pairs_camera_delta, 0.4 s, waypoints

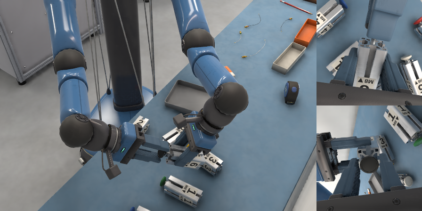R 4 119 868, 86 27 44, -49 71 51, 35. L 55 129 890, -49 65 58, -16 -72 67, 40. Camera 870, 0 -69 -73

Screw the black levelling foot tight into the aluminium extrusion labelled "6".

R: position x=+0 y=+1 z=+0 rotation rx=+0.3 ry=+0.3 rz=-0.3 grip=-8 | L: position x=+0 y=-1 z=+0 grip=-10
